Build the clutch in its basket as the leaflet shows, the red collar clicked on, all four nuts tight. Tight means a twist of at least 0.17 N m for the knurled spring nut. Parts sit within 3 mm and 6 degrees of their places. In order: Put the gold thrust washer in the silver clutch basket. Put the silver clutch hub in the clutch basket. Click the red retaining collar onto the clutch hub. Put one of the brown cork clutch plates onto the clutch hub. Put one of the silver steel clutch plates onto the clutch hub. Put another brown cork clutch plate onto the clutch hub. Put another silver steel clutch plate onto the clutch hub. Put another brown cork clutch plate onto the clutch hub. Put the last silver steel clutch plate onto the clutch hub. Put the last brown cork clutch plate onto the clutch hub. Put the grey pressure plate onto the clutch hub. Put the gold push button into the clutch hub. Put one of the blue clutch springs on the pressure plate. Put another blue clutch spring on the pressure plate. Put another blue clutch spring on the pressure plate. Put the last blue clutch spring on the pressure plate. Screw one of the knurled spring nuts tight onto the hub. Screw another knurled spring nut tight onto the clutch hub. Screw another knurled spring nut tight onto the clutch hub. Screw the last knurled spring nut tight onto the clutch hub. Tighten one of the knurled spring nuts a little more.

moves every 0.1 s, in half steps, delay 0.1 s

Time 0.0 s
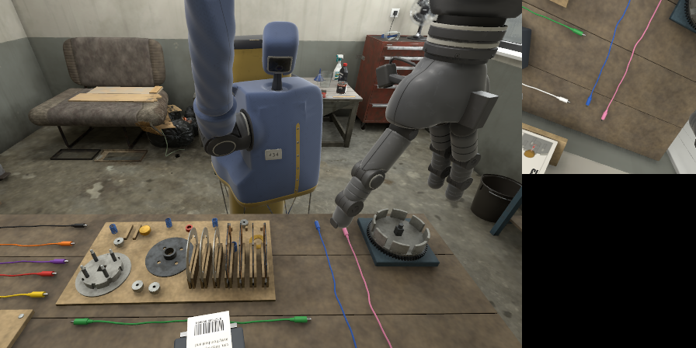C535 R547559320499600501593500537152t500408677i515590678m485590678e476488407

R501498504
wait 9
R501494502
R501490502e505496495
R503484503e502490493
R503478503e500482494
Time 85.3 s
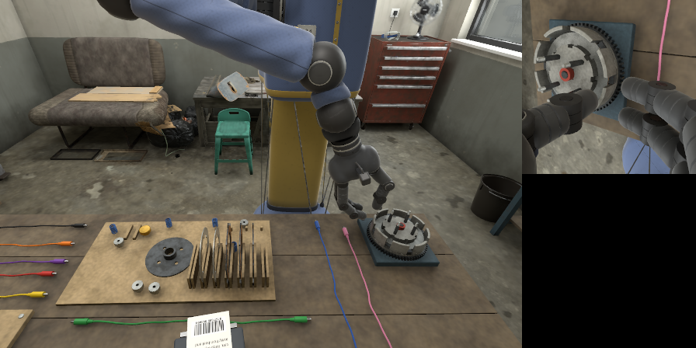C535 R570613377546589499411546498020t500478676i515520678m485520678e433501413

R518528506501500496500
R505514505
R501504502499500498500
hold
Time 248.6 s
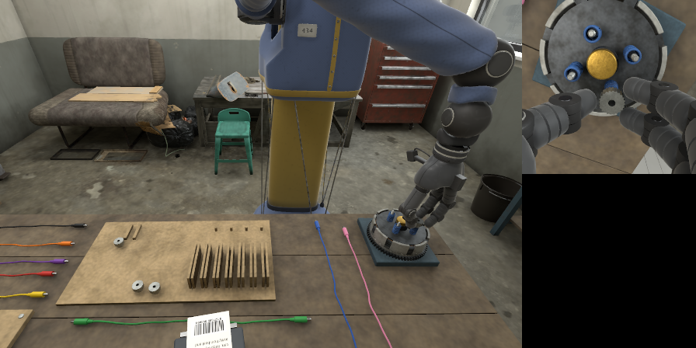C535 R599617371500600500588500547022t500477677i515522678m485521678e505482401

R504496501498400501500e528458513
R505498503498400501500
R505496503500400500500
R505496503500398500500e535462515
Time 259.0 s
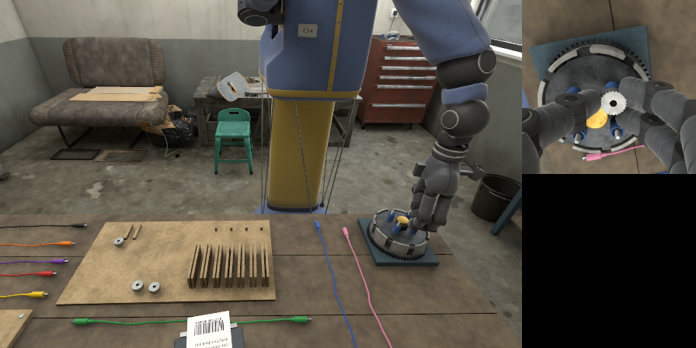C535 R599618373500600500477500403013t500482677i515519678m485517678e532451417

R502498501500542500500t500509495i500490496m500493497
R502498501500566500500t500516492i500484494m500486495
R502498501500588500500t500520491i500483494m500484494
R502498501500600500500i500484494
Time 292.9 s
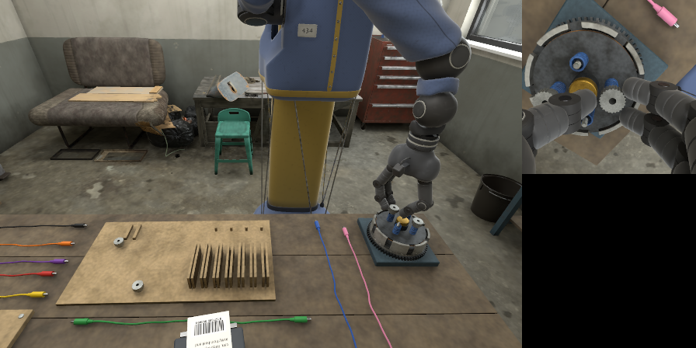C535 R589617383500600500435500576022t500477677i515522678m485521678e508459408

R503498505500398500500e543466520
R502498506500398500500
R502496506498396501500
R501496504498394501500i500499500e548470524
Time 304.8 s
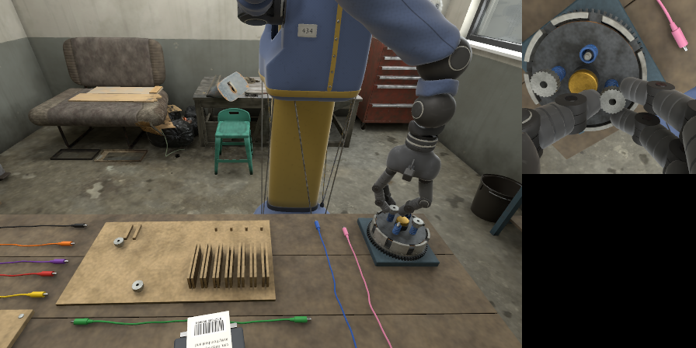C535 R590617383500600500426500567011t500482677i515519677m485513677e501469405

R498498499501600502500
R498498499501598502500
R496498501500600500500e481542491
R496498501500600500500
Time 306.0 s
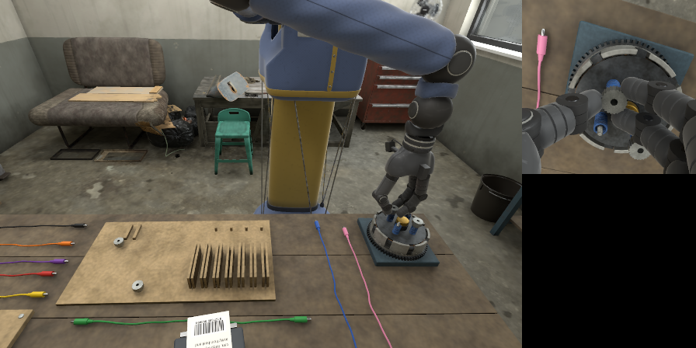C535 R588617382500600500599500513011t500483676i515520678m485513678e487495399

R502498508500594500500
R502498506500594500500e493534498
R502500506500592500500
R503498505500584500500e502504499
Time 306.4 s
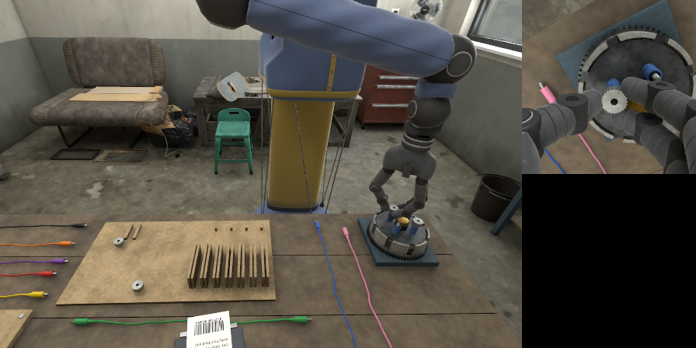C535 R588618383500600500583500444011t500483676i515520678m485513678e485502399

R505498505500570500500e517460502
R505498503500546500500e519448503
R503498503500520500500
Rt500505498
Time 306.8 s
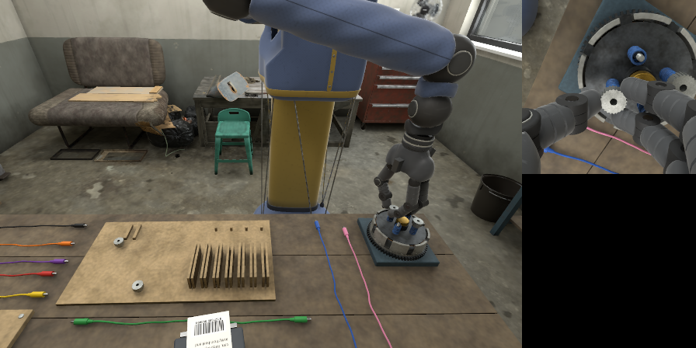C535 R588618384500600500544500410011t500483676i515519678m485513678e487496399

Ri500496499m500495499
Rt500504499m500496499
R502498501500496500500t500502499i500498499m500498499
R502498501500490500500t500501500i500501500m500500499
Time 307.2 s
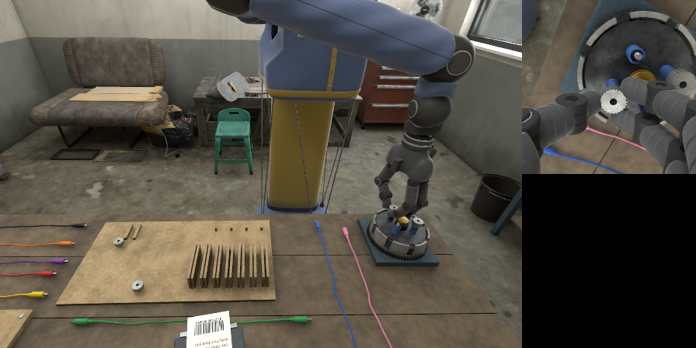C535 R588618384500600500542500409011t500483676i515519678m485513678e487496399

R502498501500478500500t500499500i500502500m500502500
R502498501500462500500t500498500i500503500m500503500
R502498501500442500500t500496499i500504500m500505500e509480502
R502498499500422500500t500494499i500505500m500510500
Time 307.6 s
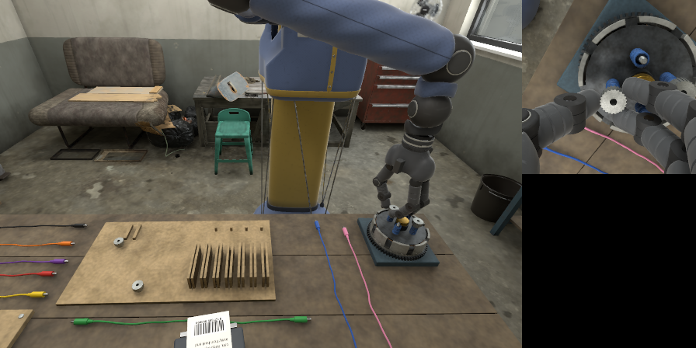C535 R588618384500600500557500418015t500481677i515521678m485514678e487494399

R502496499500410500500t500495500i500502500m500511500
R500498500499404502500e516468504
R502496499498404501500i500499500m500502500e518462506
R504496499500404500500
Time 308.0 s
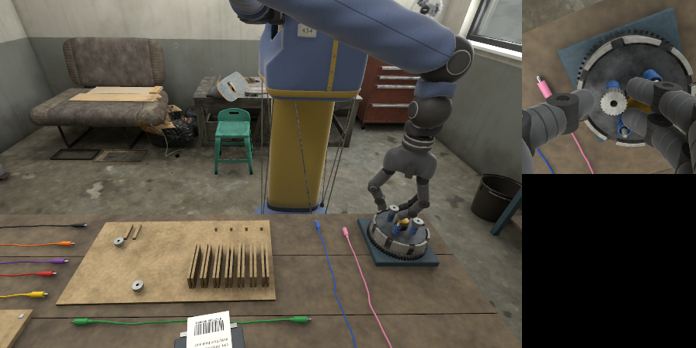C535 R588618383500600500596500471027t500475676i515525678m485525678e490487400

R501498498500406500500e520466507
R504498499500404500500
R504496501500404500500
R504496501501402502500e525466508
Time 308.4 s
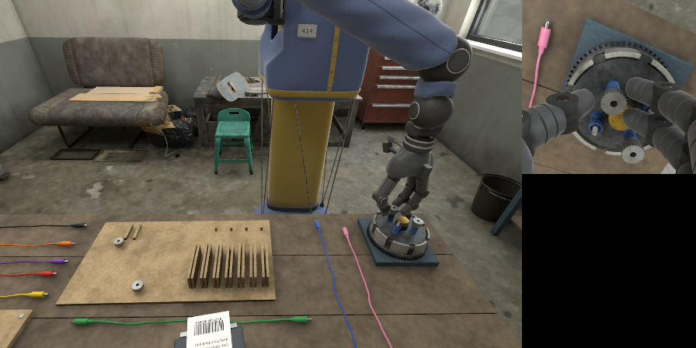C535 R588618383500600500591500542027t500475676i515524678m485524677e494479402

R504496499498402501500e532460510
R507498502498400501500
R505498503500400500500e530464513
R503498503500402500500
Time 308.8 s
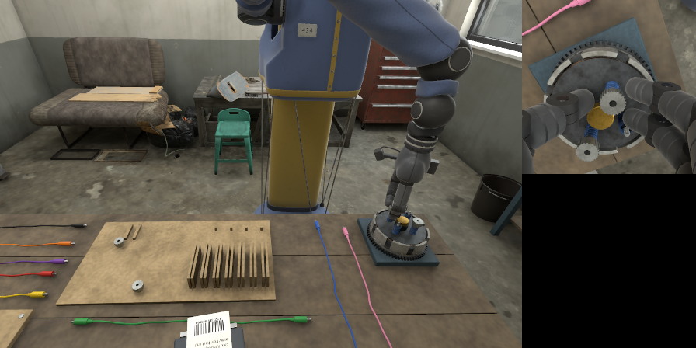C535 R589617383500600500536500593027t500475676i515524678m485524677e500470404

R503496503498402501500
R503496503498400501500e535464515
R505498505500400500500
R505498505500400500500e540466516
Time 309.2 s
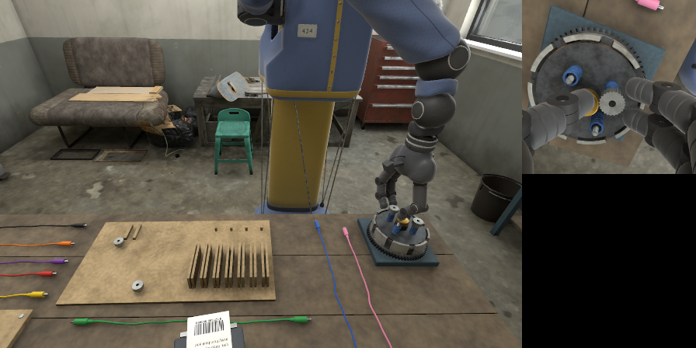C535 R589618383500600500461500592027t500475676i515524678m485524677e507461408

R503498505500400500500
R502498506500398500500
R501498504498398501500e544468524
R499496504498396501500
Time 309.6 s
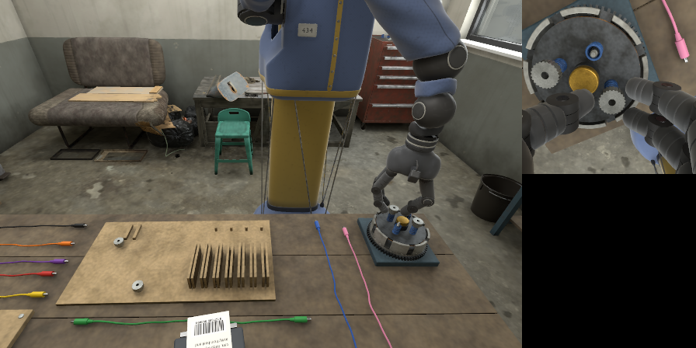C535 R589618384500600501407500538027t500475676i515524678m485524677e516452412

R500496506500394500500
R499498504500394500500e550472524
R499500504500396500500
R499496504498400501500
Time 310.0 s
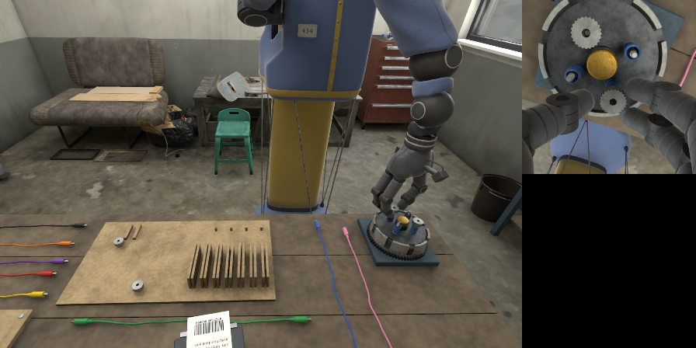C535 R589618384500600500409500459027t500475676i515524678m485524677e527444419

R499498502498404501500e524494512
R498496501500410500500e497506497
R496498501501422502500e472520481
R498498501500442500500e462526475
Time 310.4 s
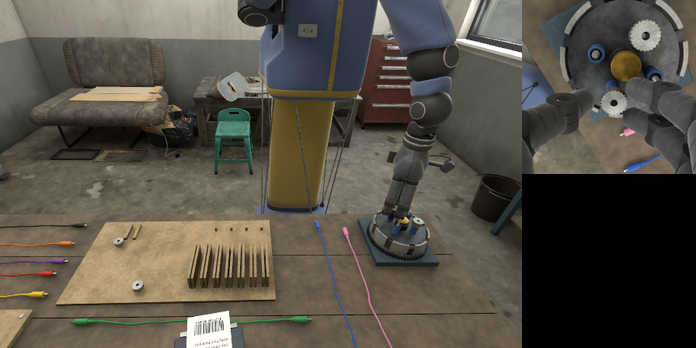C535 R588617384500600500460500408027t500475676i515524678m485524677e532441422

R501498502500470500500e474520482
hold
R503498503
R503498503500500500500
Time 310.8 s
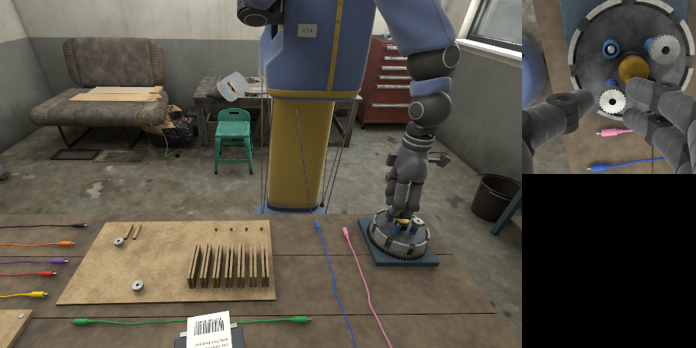C535 R588617384500600500487500401027t500475676i515524678m485524677e526443419

hold
Rt500505500i500496500m500496500
R502500501500506500500e491514490
R502500501500508500500i500496500e482518486
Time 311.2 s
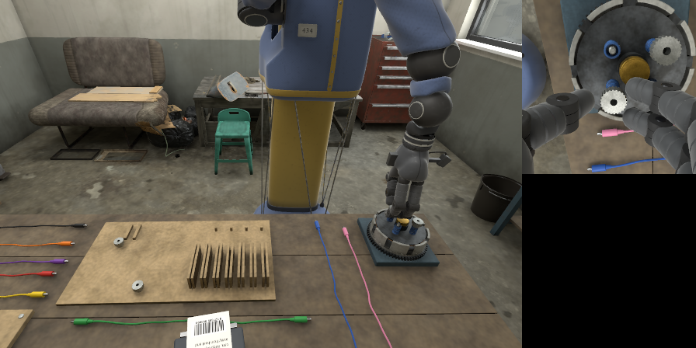C535 R588617384500600500487500401025t500476676i515524678m485524677e526443419

R501498502500508500500t500505500i500496500m500496500e487514489
R501496502498510501500i500496500e494510493
R503496503498518501500t500501500i500501500m500496500
R503498503500532500500t500499500m500496501
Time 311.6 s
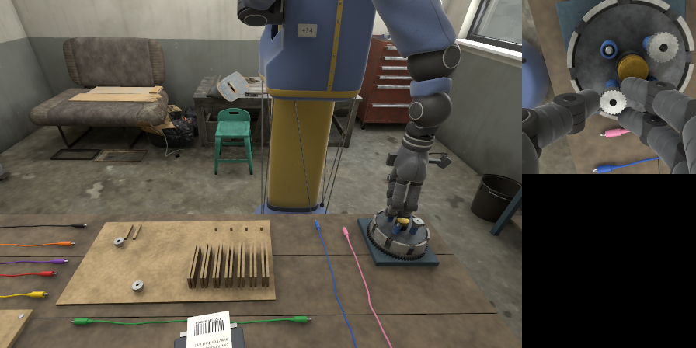C535 R588618384500600500480500402016t500481677i515520678m485519678e523445417

R502498501500554500500
R502498501500574500500m500496500
R504498501502590499500m500498500
R504498501502598499500t500504499i500498500m500497499e465540476
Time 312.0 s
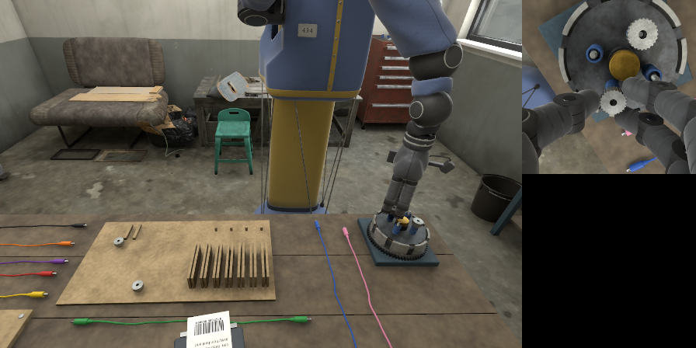C535 R588618384500600500443500418016t500480677i515521678m485516679e518449414

R504500501500602500500t500507498i500496499m500496498
R504498501498602501500t500509496i500494498m500494497
R504498499500602500500t500507497
R501498498500604500500t500507497i500495498e470546479
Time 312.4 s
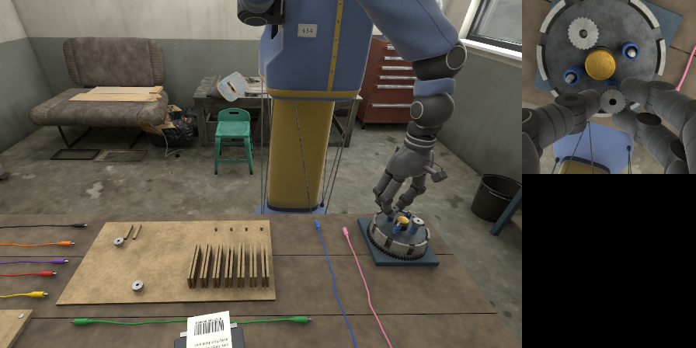C535 R589618384500600500402500480012t500482676i515519678m485514678e510458409

R501498498500602500500
R501498498500598500500
R499498498500598500500e476542486
R499498498500598500500
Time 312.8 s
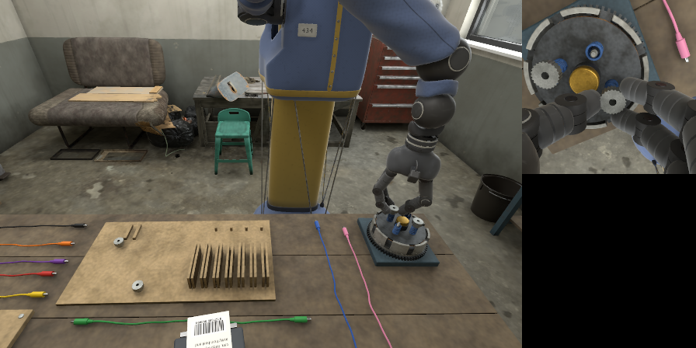C535 R590618383500600500417500555011t500482676i515519677m485513677e502468405

R500498500500600500500
R498498501500598500500e480544489
R496498501500598500500
R496498501500598500500
